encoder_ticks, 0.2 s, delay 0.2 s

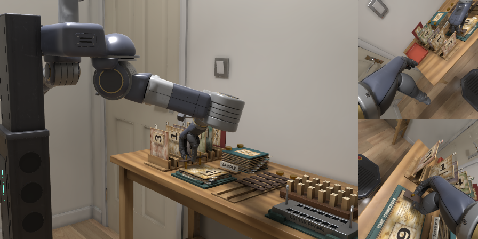R joints 41 75 -94 94 94 -61 -43, 443 -71 54, 5 -10 -99, -1 99 -10, 18, tips 15 30 124, 24 62 125, 6 64 125, -10 40 60, -22 42 51. L joints 88 79 -46 131 98 -103 27, 307 276 259, -12 0 -99, -96 24 12, 96, tips 15 12 123, 21 -106 124, 4 -106 125, -13 -107 122, -28 -104 102. Torso joints 568. Base. Camera -396 -1170 443, 57 80 -18, 81 -58 2
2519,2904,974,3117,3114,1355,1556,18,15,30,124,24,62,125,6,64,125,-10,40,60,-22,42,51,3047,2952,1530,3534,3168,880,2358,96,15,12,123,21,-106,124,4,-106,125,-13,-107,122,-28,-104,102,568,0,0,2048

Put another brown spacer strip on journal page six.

2554,2855,965,3099,3141,1383,1481,3,16,41,121,23,56,123,6,59,123,-10,40,60,-22,42,51,3047,2950,1528,3535,3165,880,2357,96,15,12,123,21,-106,124,4,-106,125,-13,-107,122,-28,-104,102,569,0,0,2048
